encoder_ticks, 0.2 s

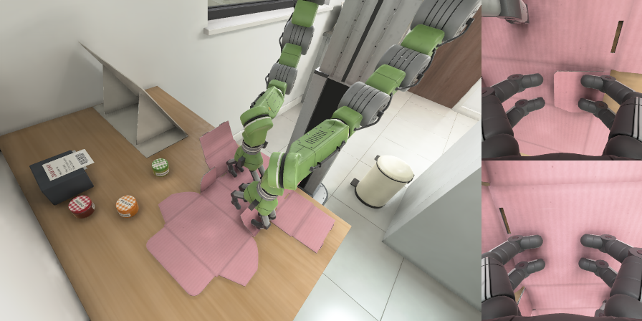R joints -18 12 27 58 140 119 68, 534 -51 1, 1 1 -100, 1 100 1, 46, tips 19 -31 131, 18 31 130, -18 31 130, -18 -32 130. L joints -9 42 13 29 164 98 67, 640 45 16, 0 -24 -97, 0 97 -24, 46, tips 18 31 130, 18 -31 131, -18 -31 131, -18 31 130. Torso joints 736. Base. Camera 981 202 619, -59 -37 -72, -63 77 11
1846,2181,2357,2711,3640,3400,2821,46,19,-31,131,18,31,130,-18,31,130,-18,-32,130,1940,2523,2196,2376,3910,3166,2815,46,18,31,130,18,-31,131,-18,-31,131,-18,31,130,736,0,0,2048

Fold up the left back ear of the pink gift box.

1845,2173,2366,2681,3655,3368,2840,58,18,-33,133,18,40,136,-18,32,131,-18,-32,133,1938,2554,2147,2382,3923,3150,2821,46,18,31,130,18,-31,131,-18,-31,131,-18,31,130,733,0,0,2048
